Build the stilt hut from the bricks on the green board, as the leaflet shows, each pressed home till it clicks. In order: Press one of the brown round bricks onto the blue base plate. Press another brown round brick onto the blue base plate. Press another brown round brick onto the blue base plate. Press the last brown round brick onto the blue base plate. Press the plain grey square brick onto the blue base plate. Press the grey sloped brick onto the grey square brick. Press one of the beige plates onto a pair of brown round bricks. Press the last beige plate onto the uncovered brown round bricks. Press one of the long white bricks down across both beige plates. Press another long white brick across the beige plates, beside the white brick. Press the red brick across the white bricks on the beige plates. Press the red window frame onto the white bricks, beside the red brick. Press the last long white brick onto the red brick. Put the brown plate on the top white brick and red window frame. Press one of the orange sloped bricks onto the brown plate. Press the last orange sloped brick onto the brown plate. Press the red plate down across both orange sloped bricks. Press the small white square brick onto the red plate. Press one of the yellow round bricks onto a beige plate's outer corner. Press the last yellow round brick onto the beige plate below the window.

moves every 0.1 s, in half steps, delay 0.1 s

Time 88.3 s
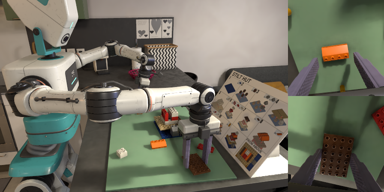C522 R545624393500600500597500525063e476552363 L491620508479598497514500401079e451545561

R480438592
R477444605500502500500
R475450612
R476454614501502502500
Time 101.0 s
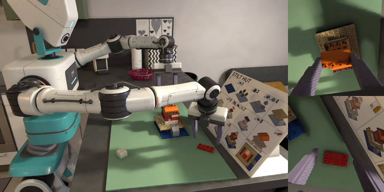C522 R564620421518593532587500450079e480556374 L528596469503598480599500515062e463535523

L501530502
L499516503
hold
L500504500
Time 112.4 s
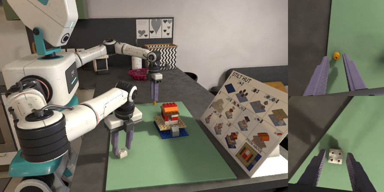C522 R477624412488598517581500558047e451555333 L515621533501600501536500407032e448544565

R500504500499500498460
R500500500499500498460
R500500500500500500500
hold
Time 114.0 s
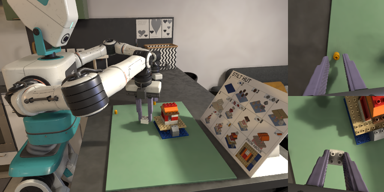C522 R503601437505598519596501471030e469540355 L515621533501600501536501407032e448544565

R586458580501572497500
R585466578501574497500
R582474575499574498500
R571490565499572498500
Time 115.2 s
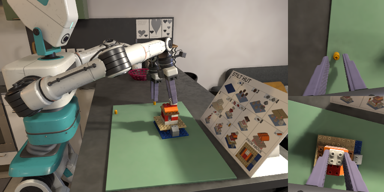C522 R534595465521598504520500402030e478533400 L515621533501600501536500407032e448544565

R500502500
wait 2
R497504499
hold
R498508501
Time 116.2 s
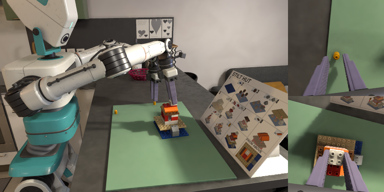C522 R534596465521598505520500402030e478534400 L515621533501600501536500407032e448544565

R500522500
R500520500
R500512500
R498504501
R498502501
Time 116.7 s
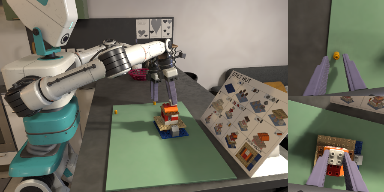C522 R534596465521598505520500402030e478534400 L515621533501600501536500407032e448544565

hold
hold
R498502501500500500514 L503512501
L504526500498500501500
L502532499
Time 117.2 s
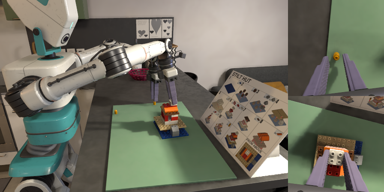C522 R534596465521598505520500402030e478534400 L515622533501600501536500407032e448544565

L500526500498500501469
L500514500500500500500
hold
hold
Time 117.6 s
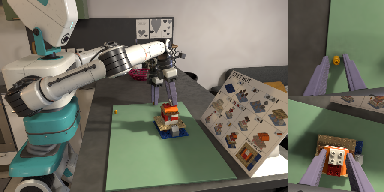C522 R534596465521598505520500402044e478534400 L516627533500600500536500407032e449547565

hold
hold
R502496499
R502482499
R493466499500498500500 L500502500
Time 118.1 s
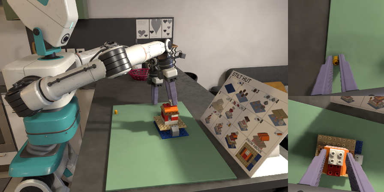C522 R534596465521598504520500402044e478534400 L516627533500600500536500407014e449547565

R462458499500482500500
R429460499498466501500
R400478497499460503500e487472442
R383500498501460502487e485476437 L499496498
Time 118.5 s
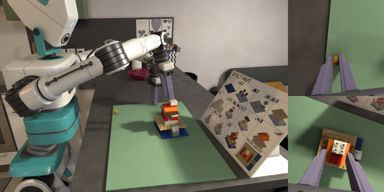C522 R527588465520598507533500406044e477529395 L516627533500600500536500407014e449547565

R374514497501462502500 L500482496
R371520496501462502500 L501462487500498500500
R373524495499462503500 L499438463
R376528496499462503500 L498422437500496500500
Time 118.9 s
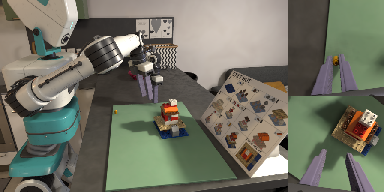C522 R500590465518598513559500419044e473525383 L516623531500600500537500407014e449545564

R376532496499464503500 L497416416e518452457
R378536496499464503500 L496418403501496502500
R385542497501462502500 L497422396500496500500
R396548498501462502500 L499432389500496500500
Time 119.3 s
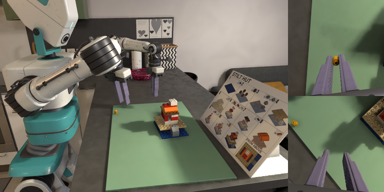C522 R473596464513598516579499439031e473525379 L515605515500600500539500408014e452536556

R425548499499470503500e508510514 L498446383500494500500
R458540499499478503500e508510512 L496466379498494501500
R482524499501488502500 L496510388498496501500
R496508500501496502500 L497556405500496500500
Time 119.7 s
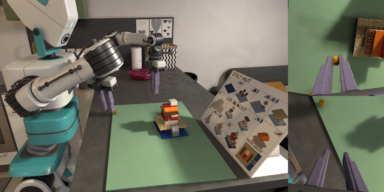C522 R457606464509598518591499458031e474527382 L514594489500600500543500410014e458530539

L500588441499496498500
R501500502 L500598476e516536493
L500582496e509528505
L500558500
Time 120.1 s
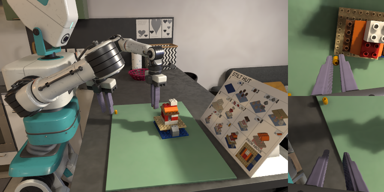C522 R456607464508598519592500460031e475528381 L513610475500600500545501411014e463536530

L501534502
L501516502
L500504500
hold
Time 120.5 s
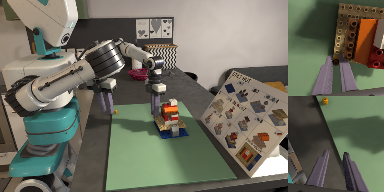C522 R456607464508598519592500460031e475528382 L513618475500600500545500411014e464540531

hold
L502502499
L504502498
L504504498
L502506499
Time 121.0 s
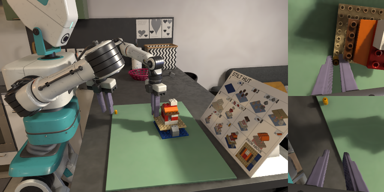C522 R456607464508598519592500460031e475528382 L514618475500600500545500411014e464540531

L502510499
L502514499
L502512499
hold
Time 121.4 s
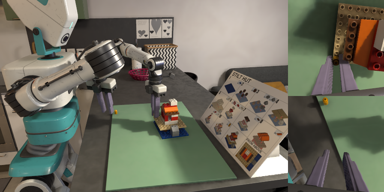C522 R456607464508598519592500460031e475528382 L514619475500600500545500411014e464541530

L502504499
L502502499
L502500499
hold
hold
L500500500500500500514
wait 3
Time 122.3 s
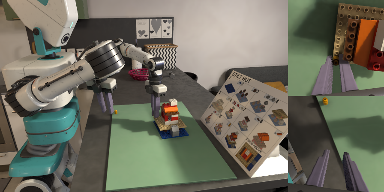C522 R456607464508598519592500460031e475528381 L514619475500600500545500411014e464541530

hold
hold
R500492504 L500490500
R500480511 L500470500
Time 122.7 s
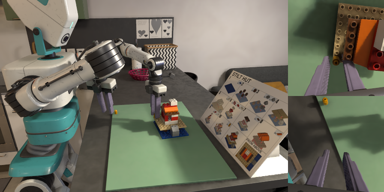C522 R456607464508598519592500460031e475528381 L514619475500600500545500411028e464541530

R502480534 L500448500
R505496570 L500430500
R507518600 L501418502
R509534612 L501408502
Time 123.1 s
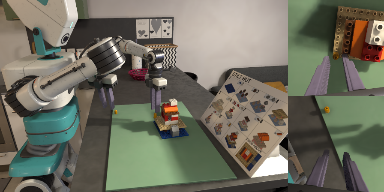C522 R457604472508598519592500460031e475526389 L514609475500600500545500411028e463536530

R509544612 L512414523
R507550604 L531432560503500497500
R507552584 L547462595502500495540
R507548554 L554496612502500495540e492504536
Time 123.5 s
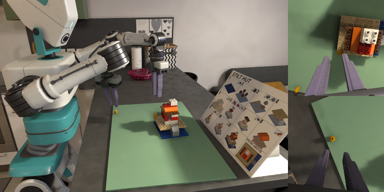C522 R459613496508598518592500460031e476532413 L517591481501600501545500411028e460530530

R503534527 L557522617503500497540
R501514508 L558536614505500496540
L553548610504500494540
L549556601502500495540
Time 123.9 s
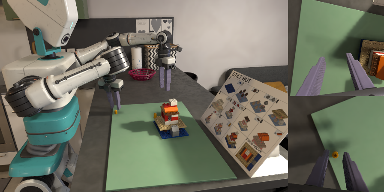C522 R460620503508598518592500460031e475537421 L529594506504600502545500411058e460534538

L540556581503500497540
L527550551503500497540
L514534527503500497534
R500500500 L504516509
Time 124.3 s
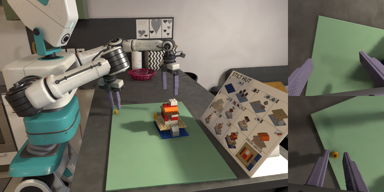C522 R460620503508598519592500460031e475537420 L538605523506600503545500411112e461542541

hold
hold
L502498499
hold
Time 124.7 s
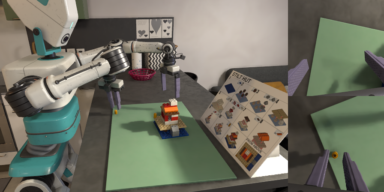C522 R460620503508598519592500460031e475537420 L539607524507600504545500411128e461543542

hold
R498514501
R496526502e499504507
R496530502
R498526501502500499469
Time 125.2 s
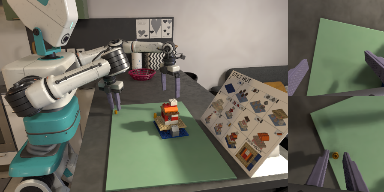C522 R459623503508598519592500460031e475537421 L539607524507600504545500411128e461543542

R500516500
R500506500
hold
R500500500
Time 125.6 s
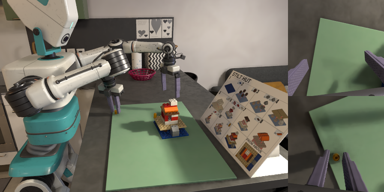C522 R459626503508598520592500460019e476539422 L539607524507600504545500411128e461543542

hold
R502496499
R505482496
R511464491
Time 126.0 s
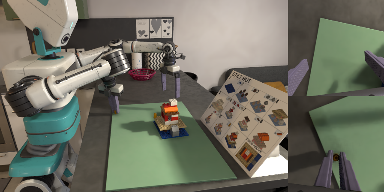C522 R459626503508598519592500460014e476539422 L539607524507600504545500411128e461543542

R534450469500498500500
R563444445
R579446427498496501500
R589450419498496501500
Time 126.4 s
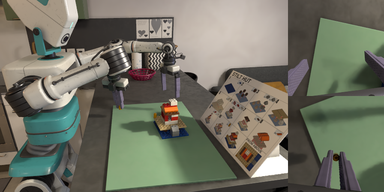C522 R469615495508598520592500461014e477535411 L539607524508600504545500411128e461543542

R592456417498496501500
R594462416500496500500
R594466416499496498500
R596470416
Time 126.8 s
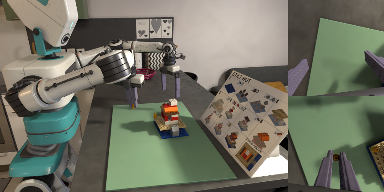C522 R489606476507598520593501464014e479535390 L539607524508600504545500411128e461543542

R598474415497496499500
R596482416498496501500e491508445
R596494416500496500500
R589512421499496498500
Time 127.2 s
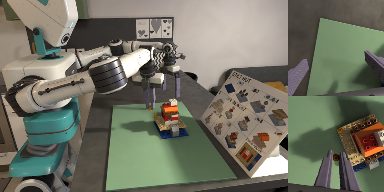C522 R510600457506598520594501467014e477537375 L539607524508600504545500411128e461542542

R556546449499496498500
R522572481
R504572498
R499554503
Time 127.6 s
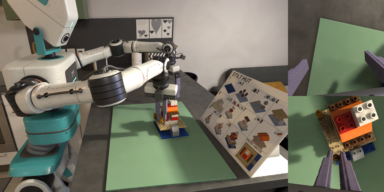C522 R520611448506598520595500469014e477544370 L539607524508600504545500411128e461542542

R498532501
R500516500
hold
hold
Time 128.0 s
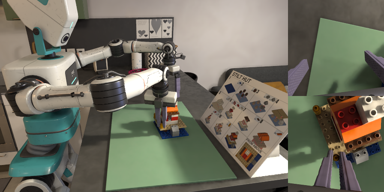C522 R520617448507598520595500469014e478547369 L539607524508600504545500411128e461542542

hold
R499502503
R497504503
R497506503
R499508503
R499510503
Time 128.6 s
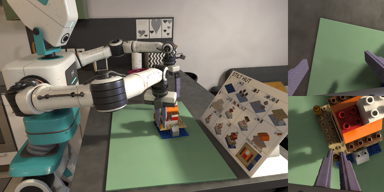C522 R519618448507598520595500469014e478547369 L539607524508600504545500411128e461542542

R499514503
R499512503
R499510503
R499506503
R499502503
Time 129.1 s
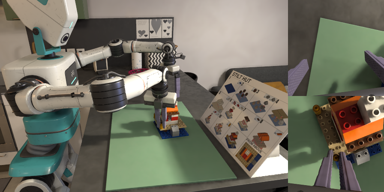C522 R519618448507598520595500469014e478548369 L539607524508600504545500411128e461542542

hold
hold
R499502503500500500514
hold
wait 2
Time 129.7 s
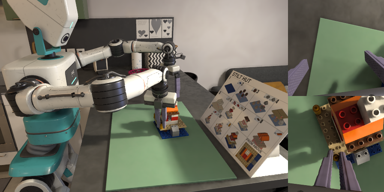C522 R519618448507598520595500469016e478548370 L539607524507600504545500411128e461542542

R500496500
R500480500
R502460499
R502438499
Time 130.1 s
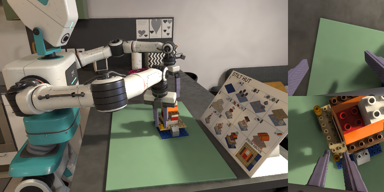C522 R519617448507598520595500469028e478547370 L539607524507600504545500411128e461542542

R497420497e491458504
R481406491
R461400482
R445404474
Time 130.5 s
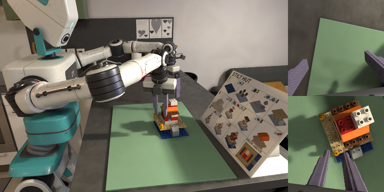C522 R518601448507598520595500469028e475539369 L539607524507600504545500411128e461543542

R439416470499500503540
R447446475499500503540
R464474483498500501540
R483492490500500500540
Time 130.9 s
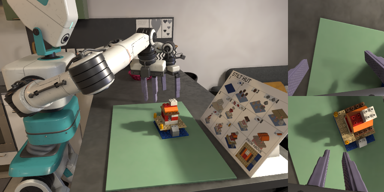C522 R506583442507598520595500469028e470532362 L539607524508600504545500411128e461543542

R495498498501500502540
R500502500501500502540
R500502500498500501540
R500500500500500500540
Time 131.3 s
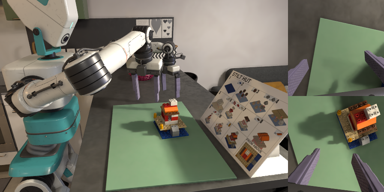C522 R503582441506598520595500469082e469532361 L539607524507600504545500411128e461543542

R500500500500500500524
hold
hold
hold
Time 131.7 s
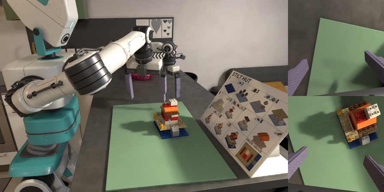C522 R503582441506598520595500469128e469532361 L539607524507600504545500411128e461542542

hold
hold
hold
hold
